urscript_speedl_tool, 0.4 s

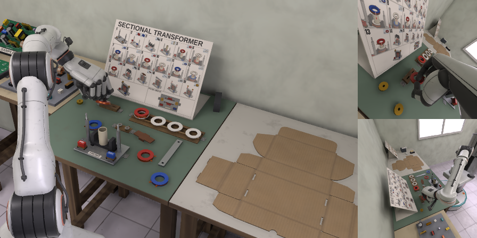R -266 859 1285, 10 99 -2, 97 -10 -22, 0, tips 24 54 154, 26 80 159, 9 64 89, -14 60 79, -31 60 72. Base. Camera 899, 3 58 81, 100 -5 0

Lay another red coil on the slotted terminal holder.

speedl(in_tool([0.058, 0.037, 0.016, 0.01, -0.06, 0.50]), a=5)
rq_move(255)
set_thumb([0.000, 0.000, 0.000])
set_index([0.000, 0.000, 0.000])
set_middle([0.000, 0.000, 0.000])
set_ring([0.000, 0.000, 0.000])
set_little([0.000, 0.000, 0.000])
set_base([0.000, 0.000, 0.000])
